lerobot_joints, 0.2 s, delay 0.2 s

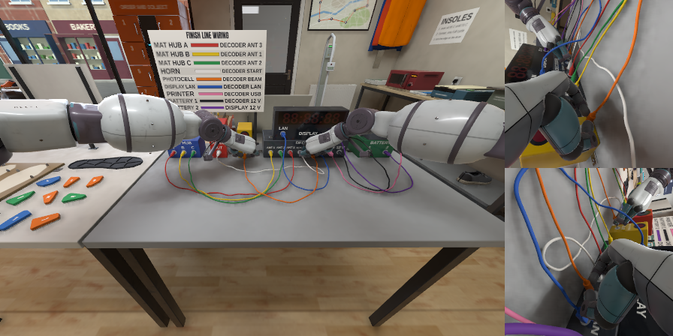R joints 136 53 -105 88 107 -35 -78, 931 -266 33, 67 -11 -74, 3 99 -12, 3, tips 24 41 133, 27 74 135, 9 55 90. L joints 139 36 -110 90 93 -25 -47, 928 34 31, 66 1 -75, -2 100 0, 2, tips 25 -43 133, 27 -74 135, 9 -56 78. Torso joints 274. Base. Head 0 33. Camera 268 0 393, 84 0 -55, 0 -100 0
{"right_j1.pos": 136.0, "right_j2.pos": 53.0, "right_j3.pos": -104.7, "right_j4.pos": 88.2, "right_j5.pos": 107.4, "right_j6.pos": -35.5, "right_j7.pos": -77.5, "right_grip.pos": 2, "right_thumb_x.pos": 24.3, "right_thumb_y.pos": 41.4, "right_thumb_z.pos": 133.2, "right_index_x.pos": 26.9, "right_index_y.pos": 74.3, "right_index_z.pos": 134.8, "right_middle_x.pos": 8.7, "right_middle_y.pos": 54.7, "right_middle_z.pos": 89.9, "left_j1.pos": 138.6, "left_j2.pos": 35.8, "left_j3.pos": -110.1, "left_j4.pos": 90.3, "left_j5.pos": 92.7, "left_j6.pos": -24.5, "left_j7.pos": -46.6, "left_grip.pos": 1, "left_thumb_x.pos": 24.6, "left_thumb_y.pos": -43.0, "left_thumb_z.pos": 132.9, "left_index_x.pos": 27.4, "left_index_y.pos": -73.8, "left_index_z.pos": 135.3, "left_middle_x.pos": 8.7, "left_middle_y.pos": -56.0, "left_middle_z.pos": 78.2, "t1.pos": 273.7, "forward.pos": 0.0, "left.pos": 0.0, "turn_left.pos": 0.0, "pan.pos": 0.0, "tilt.pos": 33.1}

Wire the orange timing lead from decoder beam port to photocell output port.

{"right_j1.pos": 135.6, "right_j2.pos": 53.0, "right_j3.pos": -104.8, "right_j4.pos": 88.3, "right_j5.pos": 106.9, "right_j6.pos": -35.2, "right_j7.pos": -77.5, "right_grip.pos": 5, "right_thumb_x.pos": 24.3, "right_thumb_y.pos": 39.5, "right_thumb_z.pos": 133.1, "right_index_x.pos": 25.8, "right_index_y.pos": 78.2, "right_index_z.pos": 135.3, "right_middle_x.pos": 8.8, "right_middle_y.pos": 54.3, "right_middle_z.pos": 92.8, "left_j1.pos": 138.2, "left_j2.pos": 35.7, "left_j3.pos": -110.1, "left_j4.pos": 90.2, "left_j5.pos": 92.4, "left_j6.pos": -24.3, "left_j7.pos": -46.6, "left_grip.pos": 3, "left_thumb_x.pos": 24.6, "left_thumb_y.pos": -40.9, "left_thumb_z.pos": 132.9, "left_index_x.pos": 26.4, "left_index_y.pos": -75.9, "left_index_z.pos": 135.4, "left_middle_x.pos": 8.7, "left_middle_y.pos": -54.1, "left_middle_z.pos": 88.7, "t1.pos": 273.5, "forward.pos": -0.2, "left.pos": 0.0, "turn_left.pos": 0.0, "pan.pos": 0.0, "tilt.pos": 33.1}
